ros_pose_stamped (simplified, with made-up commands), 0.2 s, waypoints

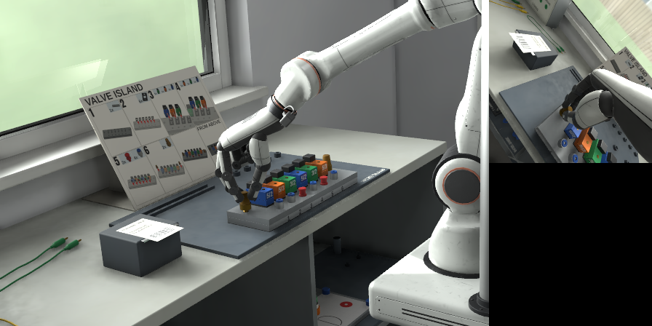R 503 143 83, 8 -5 -100, 92 39 6, 6, tips 20 52 177, 34 77 178, 9 82 179, -14 61 79, -31 59 72. Base. Camera -564 1422 656, 61 -74 -29, -78 -62 -8
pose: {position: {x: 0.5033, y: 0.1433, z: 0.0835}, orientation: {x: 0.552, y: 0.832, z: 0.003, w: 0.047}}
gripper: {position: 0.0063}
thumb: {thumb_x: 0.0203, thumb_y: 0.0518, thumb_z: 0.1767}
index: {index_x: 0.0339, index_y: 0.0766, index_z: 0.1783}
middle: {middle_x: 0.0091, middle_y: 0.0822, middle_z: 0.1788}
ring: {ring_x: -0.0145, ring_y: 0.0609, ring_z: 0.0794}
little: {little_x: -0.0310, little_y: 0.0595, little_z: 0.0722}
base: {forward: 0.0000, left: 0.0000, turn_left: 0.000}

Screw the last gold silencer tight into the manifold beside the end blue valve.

pose: {position: {x: 0.5024, y: 0.1435, z: 0.0820}, orientation: {x: 0.594, y: 0.802, z: -0.006, w: 0.059}}
gripper: {position: 0.0000}
thumb: {thumb_x: 0.0214, thumb_y: 0.0661, thumb_z: 0.1725}
index: {index_x: 0.0322, index_y: 0.0705, index_z: 0.1762}
middle: {middle_x: 0.0084, middle_y: 0.0698, middle_z: 0.1734}
ring: {ring_x: -0.0142, ring_y: 0.0606, ring_z: 0.0792}
little: {little_x: -0.0303, little_y: 0.0594, little_z: 0.0722}
base: {forward: -0.0001, left: 0.0001, turn_left: 0.001}
